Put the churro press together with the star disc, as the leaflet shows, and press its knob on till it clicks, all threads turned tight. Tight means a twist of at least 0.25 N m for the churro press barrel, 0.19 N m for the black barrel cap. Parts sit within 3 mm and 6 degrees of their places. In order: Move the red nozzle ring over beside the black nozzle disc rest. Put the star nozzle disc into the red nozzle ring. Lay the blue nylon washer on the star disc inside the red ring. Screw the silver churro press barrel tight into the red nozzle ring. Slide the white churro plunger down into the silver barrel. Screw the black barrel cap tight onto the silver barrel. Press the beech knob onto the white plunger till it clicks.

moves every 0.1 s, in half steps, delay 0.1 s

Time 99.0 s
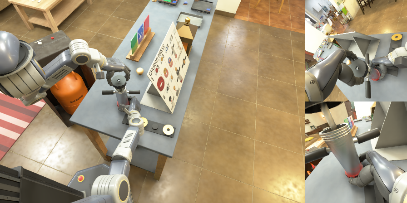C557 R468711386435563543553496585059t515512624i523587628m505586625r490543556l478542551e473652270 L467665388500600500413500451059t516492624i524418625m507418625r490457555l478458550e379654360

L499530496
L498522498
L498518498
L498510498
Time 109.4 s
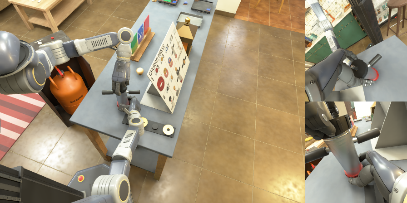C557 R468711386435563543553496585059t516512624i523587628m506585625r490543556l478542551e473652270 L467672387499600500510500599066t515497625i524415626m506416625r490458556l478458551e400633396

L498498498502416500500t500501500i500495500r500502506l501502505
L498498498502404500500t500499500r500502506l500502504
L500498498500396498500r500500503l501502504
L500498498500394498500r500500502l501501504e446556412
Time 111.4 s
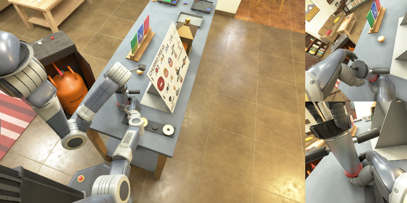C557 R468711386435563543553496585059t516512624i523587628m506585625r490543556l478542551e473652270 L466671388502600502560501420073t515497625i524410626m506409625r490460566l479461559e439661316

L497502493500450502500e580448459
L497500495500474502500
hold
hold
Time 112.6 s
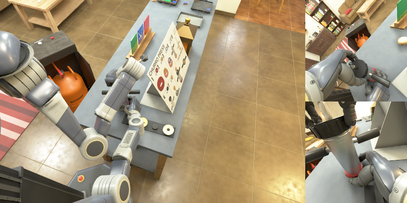C557 R468711386435563543553496585059t516512624i523587628m506585625r490543556l478542551e473652271 L466672387499600501580501440065t516496624i524416626m506417625r490460566l479461559e452651307

L498500498502506500500i500505500m501500500e507490485
L498500498500522500500m500499500e496490475
L500498498500540500500t500495500i500501499m500502499e476502474
L500500498500562500500t500486500i499504499m500507499r500500498l500500498
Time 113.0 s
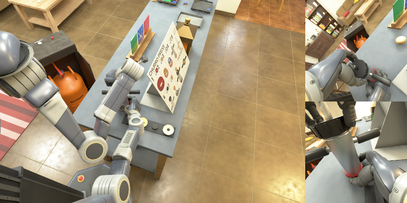C557 R468711386435563543553496585059t516512624i523587628m506585625r490543556l478542551e473652271 L466672388499600501575501434063t516497624i524419626m507418626r490460566l479461559e452650304

L498502498500582500500t500478499i499509499m500511498r500500497
L498500498500594500500t500478499i499511499m500511498l501500497
L500500498500602500500t500477498i499513499m500513497r500500497e396544525
L500500498500602500500t500478498r500500497l501499498
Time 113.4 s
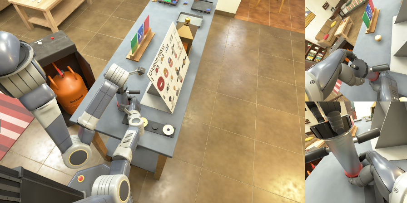C557 R468711386435563543553496585059t516512624i523587628m506585625r490543556l478542551e473652271 L466672387500600501527501404060t516494625i523418625m506420625r490460563l479461557e434658303

L502500498498600500500l500500498
L503500496498604500500r500500497l500500498
L501500496500608500500
L501500494500608500500r500499497l500499498
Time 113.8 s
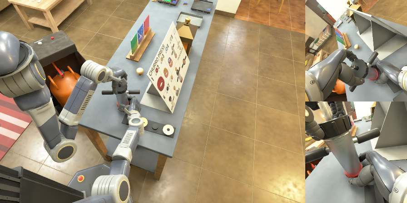C557 R468711386435563543553496585059t516512624i523587628m506585625r490543556l478542551e473652270 L467672388500600500443500418059t516494625i523419625m506420625r490460560l479460554e419664313

L501500494500608500500
L501500496500610500500
L497500495498610500500r500499499l500499498
L495500493496608501500e419474650
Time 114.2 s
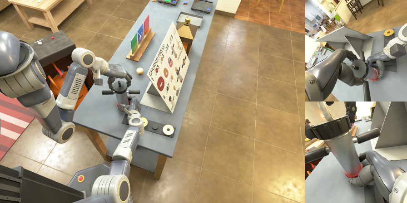C557 R468711386435563543553496585059t516512624i523587628m506585625r490543556l478542551e473652270 L467672388500600501401500486059t516494625i523419625m506421625r490459557l478459553e405667340

L495500491498608502500e431452651
L497500491498610502500t500477498i500512499r500499499e437428656
L495500493498610502500e448402660
L493502495498608502500e476386650
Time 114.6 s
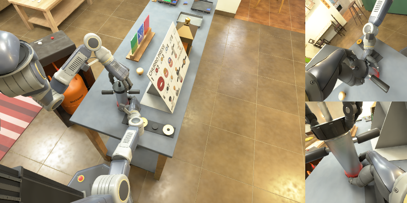C557 R468711386435563543553496585059t516512624i523587628m506585625r490543556l478542551e473652270 L468672387500600501416500555059t516494625i524419625m506421625r490458557l478459551e394658365

L492502497498606502500e518402619
L492500497500600502500e551432584
L493500495500590502500e561454557
L494500497500572502500
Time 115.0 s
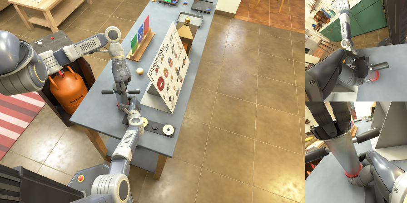C557 R468711386435563543553496585059t516512624i523587628m507585625r490543556l478542551e473652270 L467673387500600500489500599059t515494625i524419625m507420625r490458556l478459551e399636393

L494500499500550502500
L494500499500526500500
hold
hold
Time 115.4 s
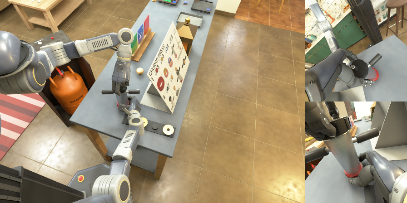C557 R468711386435563543553496585059t516512624i523587628m507585625r490543556l478542551e473652270 L467673387499600500521501598059t515494624i524420625m507420625r490458556l478459551e404633397

L498500498
Lt501483499i499508499m499509498r500499500
Lt500494500i500503500m500503500
Rt500537491i500492500 L498500498502498500500t500501500i500499500m500499500r500501500
L498500498502496500500t500502500i500498500m500498500r500501500
L496500497500494500500t500503500i500497500m500497500
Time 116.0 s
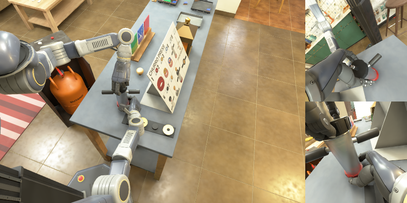C557 R468711386435563543553496585059t516512624i524587628m507585625r490543556l478542551e473652270 L467673387499600500520500598062t514496624i524418625m506419625r490458556l478459551e404633396

L498500498500478500500t501504500i500496500m500496500
L500498498500458500500t501504500i500492500m500490500r500500503l500500503
L498498498500436500500t501501500m500492500r500501504l500501503
L498498498502418498500t500498500m500495500r500501507l501502506
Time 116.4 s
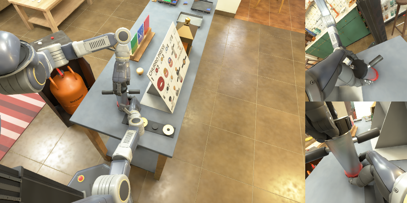C557 R468711386435563543553496585059t516512624i524587628m507585625r490543556l478542551e473652270 L467673387499600500497500600073t515500624i524412626m506411625r490458558l478459552e397636393

L500496498502404498500t500497500l500501504e440548435
L500496498500398500500r500501504l500500503
L500498498500394500500r500500502l500500502
L500500498500394500500r500500502e465558399
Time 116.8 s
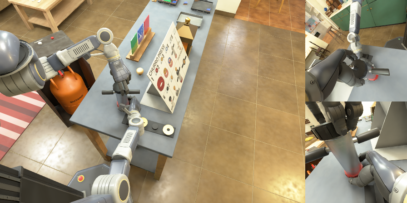C557 R468711386435563543553496585059t516512624i524587628m507585625r490543556l478542551e473652270 L467673387499600500438500579073t515497624i524409625m506409625r490460564l478460557e388644381

L498498498500394498500l501501502
L498498498500392500500e506558381
L498498498502392500500
L498500500502392500500
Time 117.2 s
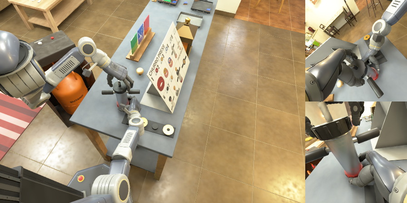C557 R468711386435563543553496585059t516512624i524587628m507585625r490543556l478542551e473652271 L467673387500600499400500499073t515497624i524409625m506409625r490460566l479461559e385660350

L498498502500394500500e530524420
L496496501500396500500
L494498499502396502500
L496500499502394502500
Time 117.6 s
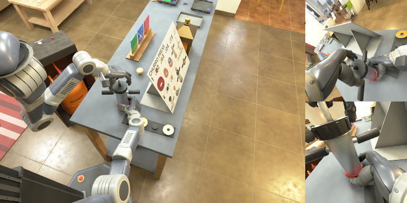C557 R468711386435563543553497585059t516512624i524587628m507585625r490543556l478542551e473652271 L467673388501600500431500428073t515497624i524409625m506409625r490460566l479461559e392664337

L496500499502392500500
L496500497500390500500
L497500495500390502500
L497502493500392502500e641490437
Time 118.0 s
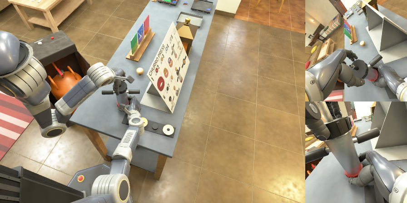C557 R468711386435563543553497585059t516512624i524587628m507585625r490543556l478542551e473652271 L466672388502600501506501400073t515497624i524409625m506409625r490460566l479461559e415667329

L497502495500398502500e639474433
L495502493498406502500e636454430
L495502493498426502500e616448441
L497502493500448502500e584452458
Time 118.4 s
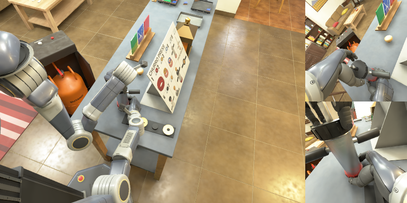C557 R468711386435563543553497585059t516512624i524587628m507585625r490543556l478542551e473652271 L466672388501600501572500430073t515497624i524409625m506409625r490460566l479461559e443659315

L497500495500472502500
hold
hold
hold
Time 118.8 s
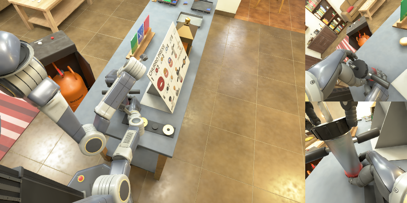C557 R468711386435563543553497585059t516512624i524587628m507585625r490543556l478542551e473652271 L466673387500600501583501444073t515497624i524409625m506409625r490460566l479461559e448656313

L499498496500502500500t500497500i500503500m500503500e506494491
Lt500495500i500505500m500505500e508492487
L500500498500504500500t500495500m500505500e506492487
Lt500499500i500505500m500505500e506492489
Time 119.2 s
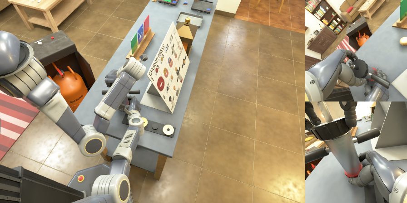C557 R468711386435563543553497585059t516512624i524587628m507585625r490543556l478542551e473652271 L466673387500600501582501443067t515495624i524413625m506412625r490460566l479461559e449654311

L498498498502502500500t500501500i500505500m500505500e506492489
L496498497502504500500i500505500m500505500e506492489
Li500505500m500505500e508492489
L498498498500506500500i499500500m500505500e506490487
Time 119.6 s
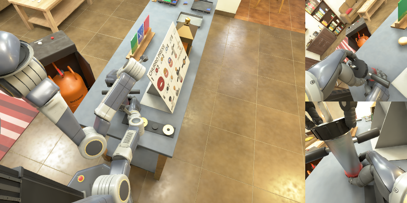C557 R468711386435563543553497585059t516512624i524587628m507585625r490543556l478542551e473652271 L466673387499600501581501441064t515496624i524417625m506417625r490460566l479461559e450653309

L500498498500522500500t500495501i499501500m500501500e496490477
L500500498500540500500t500485500i499505500m500504499r500500498l500500498e474504475
L499500496500562500500t500477499i500510499m500508498r500500497
L498502498500580500500t500477498i500512499m500511498l501500497
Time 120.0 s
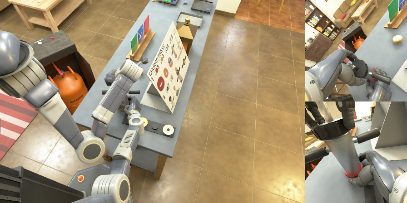C557 R468711386435563543553497585059t516512624i524587628m507585625r490543556l478542551e473652271 L466673387500600501566501425061t516494625i523418626m506418625r490460565l479461558e444654304

L498502498500594500500t500478498i499513499m500512498r500500497
L498502498500600500500r500500497l501499497e384544537
L500500498498598500500e413524524
L502500498500594502500r499500497l500500498e458504499
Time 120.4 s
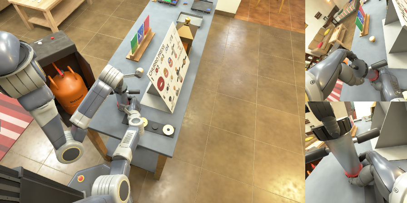C557 R468711386435563543553496585059t516512624i524587628m507585625r490543556l478542551e473652271 L466673388500600501501501400059t516493625i524418626m506419625r491460561l479460555e421663310

L500500498500598500500l500500498
Rt502537491 L499500496500604500500r500499497l500500498
L501500496500606500500
L500500498500608500500r500499498l500499498
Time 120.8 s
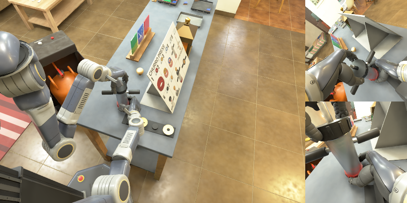C557 R468711386435563543553496585059t516512624i524587628m507585625r490543556l478542551e473652271 L467673388500600501440501420060t515493625i524418626m506419626r490460559l479460553e418664311

L499500496500608500500
L497502493498608500500
L497502493498608502500m500511497r499499499l500499499
L497500493498606502500
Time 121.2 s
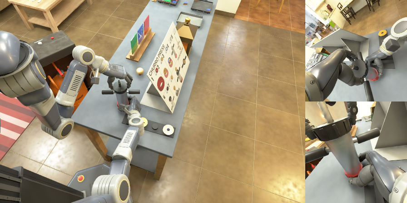C557 R468711386435563543553496585059t516512624i524587628m507585625r490543556l478542551e473652270 L467673388500600501400500499060t515494625i524419626m506419626r490459557l478459551e403666344

L497500493498604502500e431442651
L497502493498606502500e436414659
L493502495498608502500t499477498r500499500e454388661
L492502497498606502500e494384641
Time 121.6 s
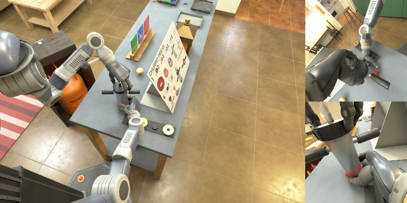C557 R468711386435563543553496585059t516512624i524587628m507585625r490543556l478542551e473652270 L467673387500600500430500571059t515494625i524419626m506420625r490458556l478458551e391649378

L494502497500602502500e535412603
L494502497500596502500
L494502497500580502500
L496500497500558500500
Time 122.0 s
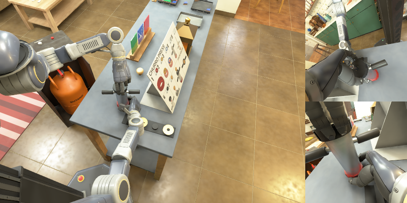C557 R468711386435563543553496585059t516512624i524587628m507585625r490543556l478542551e473652270 L467673387499600500497500600059t514494625i524419626m506419625r490457556l478458551e400634395

L496500497500534500500
L496500497500514500500
hold
hold
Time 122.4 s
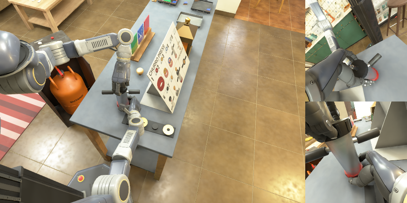C557 R468711386435563543553496585059t516512624i524587628m507585625r490543556l478542551e473652270 L467673387499600500519500598059t514494625i524419626m506419625r490457556l478458551e403632397

Lt501484499i500508499m500508499
L498500498502498500500t500495500i500502500m500502500
L498500498502496500500t500501500i500499500m500499500
L498500500500494500500t500502500i500498500m500498500
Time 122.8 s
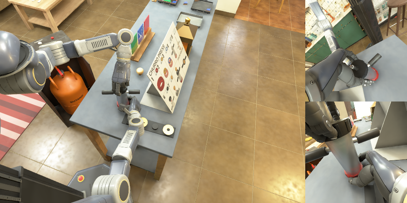C557 R468711386435563543553496585059t516512624i524587628m507585625r490543556l478542551e473652270 L467673387499600500518500598062t513495624i524418626m506418625r490457556l478458551e403632397

L498500500500478500500t501503500i500497500m500497500
L498500498500458500500t501504500i500495500m500495500
L499498496500436500500i500493500m500492500r500502503l500501501
L500498498500416498500t501500500m500494500r500502507l501502505
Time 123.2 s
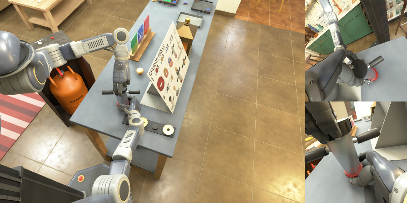C557 R468711386435563543553496585059t516512624i524587628m507585625r490543556l478542551e473652270 L467674387499600500487500599071t514498624i524412626m506412625r490458557l478459551e397636393

L500498498502404498500r500501505l500501504e438550435
L498498498502396500500r500500503l501501506
L500498498500394500500r500500502
L500498498500394498500l501501504e465556399
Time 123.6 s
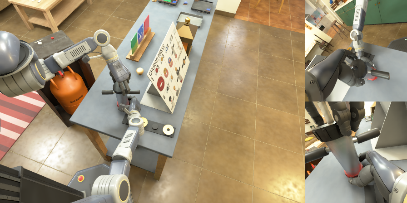C557 R468711386435563543553496585059t516512624i524587628m507585625r490543556l478542551e473652270 L467674387499600500429499570073t515497624i524409626m506409625r490459562l478460556e386644381

L498498498500392500500r500500502l500500502
L498498498500392500500r500500502e504556381
L498498500502392500500r500500502l500500501
L498498500502390500500
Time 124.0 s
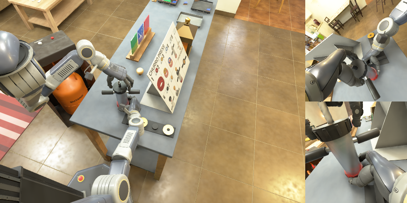C557 R468711386435563543553496585059t516512624i524587628m507585625r490543556l478542551e473652271 L467674387500600500401500486073t515497624i524409626m506409625r490459565l478461559e384659350

L498498500500390500500e530526422
L496498501500390500500
L494498501502392502500
L496498501502392500500
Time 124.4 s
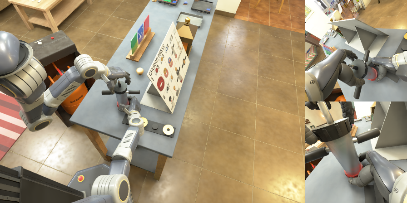C557 R468711386435563543553496585059t516512624i524587628m507585625r490543556l478542551e473652271 L467673388501600500435500424073t515497624i524409626m506409625r490459565l478461560e388663339

L496500497502390500500
L497502495500390502500
L495502495500390502500e641504437
L495502495500392502500
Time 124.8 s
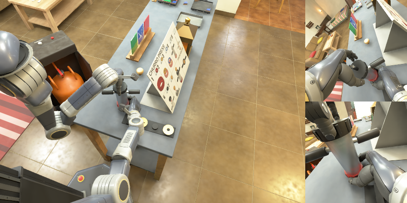C557 R468711386435563543553496585059t516512624i524587628m507585625r490543556l478542551e473652271 L466673388502600502523501403073t515497624i524409626m506409625r490459565l478461560e417667328

L495502493498398502500e643466433
L497502495498406502500e642446429
L497502491499428504500e618440439
L497502491499450504500e584448460
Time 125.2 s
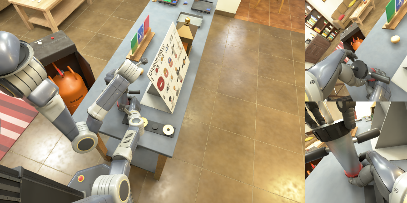C557 R468711386435563543553496585059t516512624i524587628m507585625r490543556l478542551e473652271 L466673388500600502579501439073t515497624i524409626m506409625r490459565l478461560e445657314

L497500495500474502500e544470481
hold
L496500497
hold
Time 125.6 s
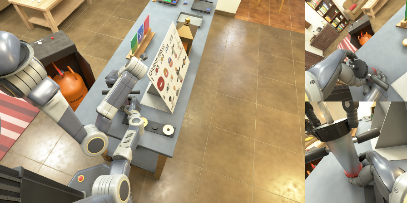C557 R468711386435563543553496585059t516512624i524587628m507585625r490543556l478542551e473652271 L466673387499600501586501449073t515497624i524409626m506409625r490459565l478461560e451654312

Lt500496500i500503500m500504500
Lt500495500i500504500m500505500e505496495
L498498498500502500500m500505500
L498498498500504500500t500501500i500504500m500505500e508492489
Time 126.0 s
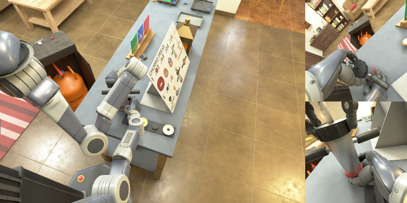C557 R468711386435563543553496585059t516512624i524587628m507585625r490543556l478542551e473652271 L466673387499600501586501448067t515495624i524412626m506413625r490459565l478461560e451653311

Lt500501500i500504500m500505500e509488485
L498498498500502500500i500504500m500505500
L498498498500504500500i500504500m500505500e506492489
Li500505500m500501500e509490485
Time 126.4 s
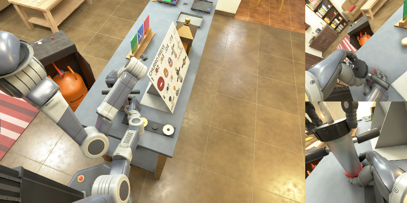C557 R468711386435563543553496585059t516512624i524587628m507585625r490543556l478542551e473652271 L466673387499600501584501446064t515496624i524417626m506418626r490459565l478461560e452651308

L501498496500506498500i500505500e507488485
L498500498500520500500t500492500i499502499m500504499e496490475
L498500498500540500500t501476499i499509499m500511498r500500498l501500498e476502472
L499500496500562500500t502461494i498517497m500518495r500500497l501500497
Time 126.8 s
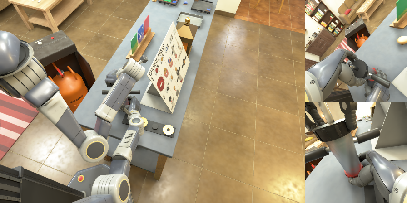C557 R468711386435563543553496585059t516512624i524587628m507585625r490543556l478542551e473652271 L466673388500600501574501433061t516494624i524418625m506419625r490459565l479461559e451650304

L498500498500582500500t502458492i498520497m500520494
L498500498500594500500t502459491i498522496m500522494r500500497l501500497
L498502498500600500500r500500497e386546525
L500502498500604500500t501459491i498523496l501500498
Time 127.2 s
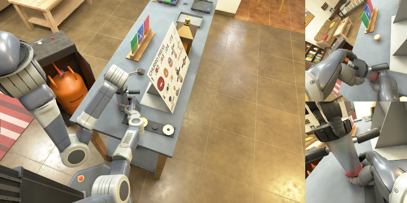C557 R468711386435563543553496585059t516512624i524587628m507585625r490543556l478542551e473652271 L466674387500600501525501403058t516492625i524418625m506420625r490459562l479461556e435658304

L502500498500604500500r500499497l500500498
L502500498500604502500
L501500496500606500500i498522496r500499497l500500498
L501500496500608500500e497516552
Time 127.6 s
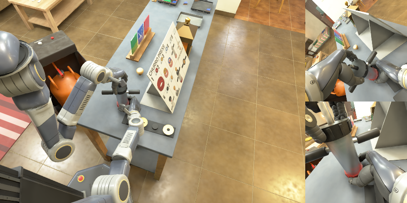C557 R468711386435563543553496585059t516512624i524587628m507585625r490543556l478542551e473652271 L467674388500600500449500414058t516493625i524419625m506420625r490459559l479461554e418663310

L501500496500608500500
L501500496500608500500r500499498l500499499
L499500496498608500500
L495502493498608500500
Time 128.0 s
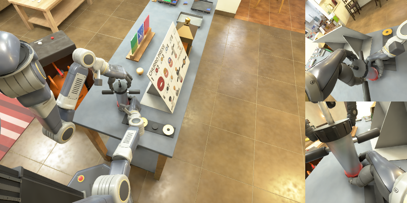C557 R468711386435563543553496585059t516512624i524587628m507585625r490543556l478542551e473652270 L467674388500600501401500488058t516493625i524419625m506420625r490458556l479460552e407667336

L495502493498608500500r499499499l500499499
L497500493498608502500e430440656
L497500493498608502500e438414662
L495502493498600502500e458398651
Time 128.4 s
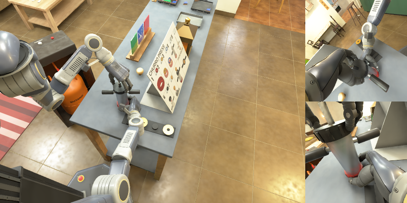C557 R468711386435563543553496585059t517512624i524587628m507585625r490543556l478542551e473652270 L467674387500600501424500565058t516493625i524419625m506420625r490457556l478459551e392655369

L493502495498588502500e489404622
L493500495498564502500
Rt499537491m499473492 L495500495498538502500
L497500495500518500500t497458491m500520494l500499500
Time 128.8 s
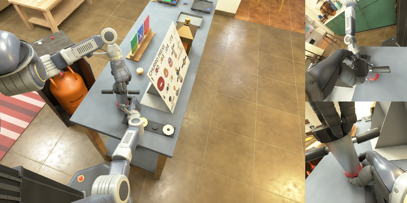C557 R468711386436563544553496584059t517511625i524587628m506585625r490543556l478542551e473652270 L467674387500600500463500593058t519493625i523419625m506421625r490457556l478459551e393641387

L494500497500508500500
Lt496458490
hold
Lt495458490
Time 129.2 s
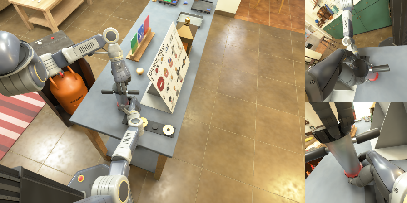C557 R468711386436563544554496584059t517511625i524586628m506584625r490543556l478542551e473653270 L467674387500600499465500594058t519493625i523419625m505421625r489457555l478458551e393641387

L498500498500514500500
L499500496502524500500
Rt497539490 L499500496502518502500t494459490i500522496
L496500497
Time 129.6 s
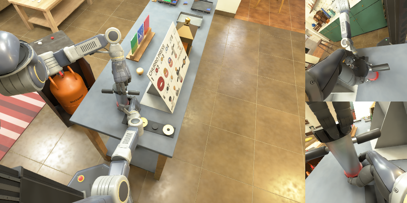C557 R468711386436563544554496584059t518510625i523586628m505583624r490543556l478542551e472653270 L467674387499600500474500597058t520493625i523419625m505421625r489457555l478458551e395640389

L496500497500504500500t491459490
hold
Rt497530494i500495500m501481496 Lt496469495i499516498m501515496
Rt498510499i500498500m500493499 Lt497489500i500505500m501505499
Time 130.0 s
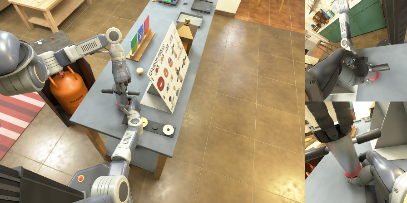C557 R468711386436563545554496584059t518510625i523586628m505583624r490543556l478542551e472653270 L467674387499600500474500596058t519493624i524419625m505421625r489457555l478458551e395640389

Rt500499500i500501500m500501500 L498500498500502500500t500501500i500499500m500499500
Rt500498500i500502500m500502500 Lt499502500i500498500m500498500
Rt500498500i500504501m500503500 L496500497502500500500t499503500i500497500m500497500
Rt500497500i500503501m500504501 L496500497502498500500t499503500i500496500m500496500
